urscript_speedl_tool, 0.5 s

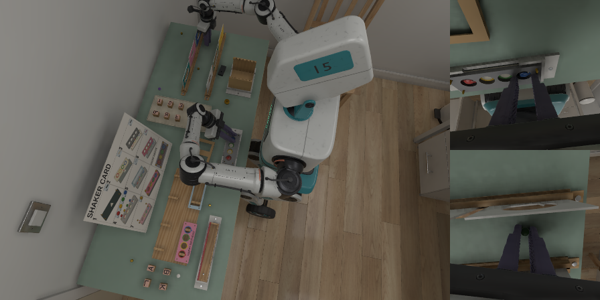R -58 1175 1056, 0 100 0, 43 0 90, 14. L 76 1157 474, 63 77 -11, 18 0 98, 23. Base. Camera 1191, 3 94 33, 100 -3 0

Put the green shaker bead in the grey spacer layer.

speedl(in_tool([-0.002, -0.003, -0.063, 0.00, 0.00, 0.00]), a=5) # right
rq_move(231) # right
speedl(in_tool([-0.019, -0.028, -0.036, 0.08, 0.05, 0.07]), a=5) # left
rq_move(208) # left
set_base([0.000, 0.000, 0.000])
